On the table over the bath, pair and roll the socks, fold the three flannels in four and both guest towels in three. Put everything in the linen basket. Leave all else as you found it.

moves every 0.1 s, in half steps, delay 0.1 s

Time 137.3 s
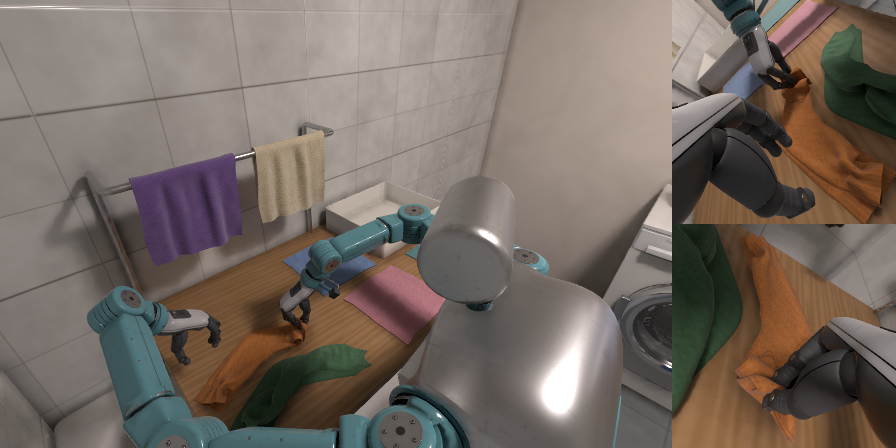C531 R471675412517598503404518479000t515535626i521549625m504549626e548617447 L421654373501600500434501425050t515486624i521421626m504421625e446627307

R469496493504500478500
R468502491504500486500
R469508493
R471512494
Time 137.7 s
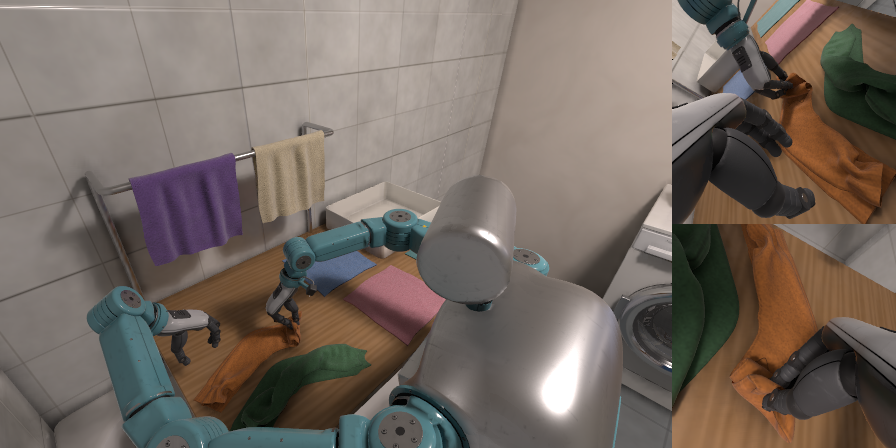C531 R465674410532594506408533479000t515535626i521549625m504549626e539617436 L421654373501600500434501425050t515486624i521421626m504421625e446627307

R476514494500500506500
R482514495498500513500e504504504
R487512498496500514500
R494510500498500510500
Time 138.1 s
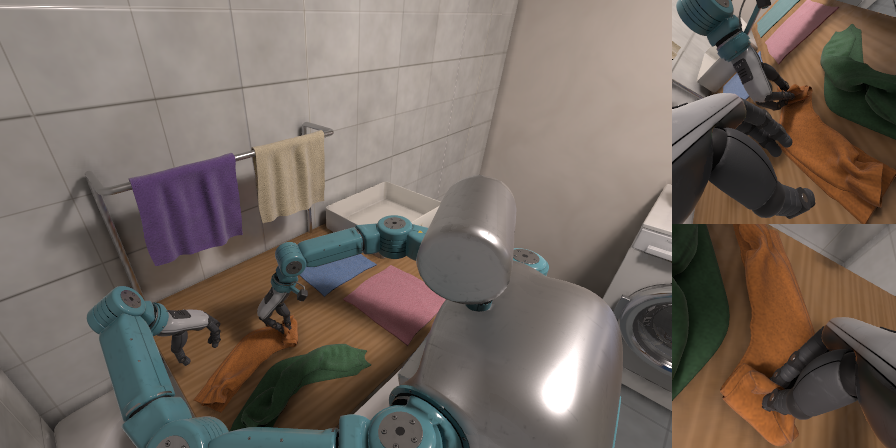C531 R460677409527596506406528479000t515535626i521549625m504549626e538618435 L421654373501600500434501425050t515486624i521421626m504421625e446627307

R497506500500500506500
hold
hold
hold
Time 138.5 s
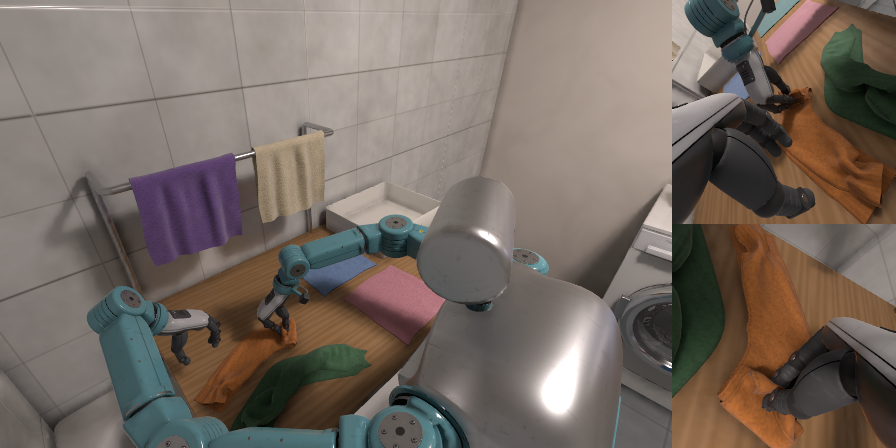C531 R459678409524597505405524479000t515535626i521549625m504549626e538619436 L421654373501600500434501425050t515486624i521421626m504421625e446627307

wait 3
R500500500500500503500
R497500500498500507500t501513496i499496499m500499499
R497502500498500507500t500501498i500508501m500510500
R496502498498500507500t500491498i500518501m500514500
R496500498498500507500t500489499i500519501m500518500
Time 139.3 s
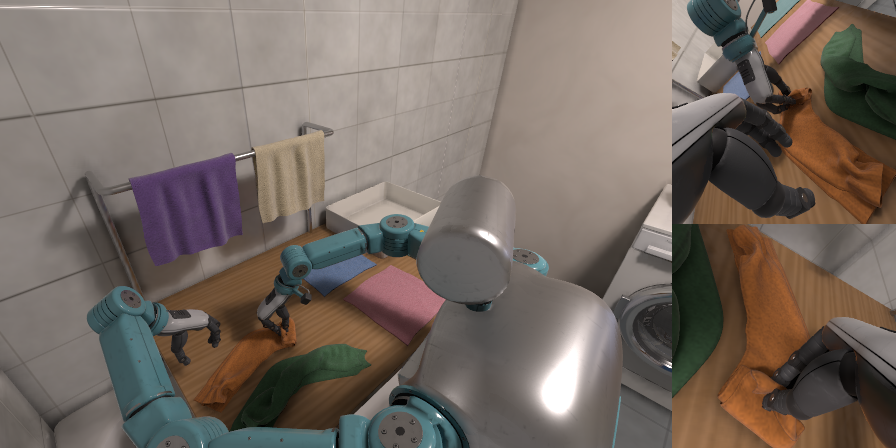C531 R459678409520598504404520479003t515535625i521552626m504554626e540620438 L421654373501600500434501425050t515486624i521421626m504421625e446627307

R497500500498500507500t500489500i500517499
R497500500498500507500t500495500i500507498
R496500501498500507500i500501499
R496500498498500507500
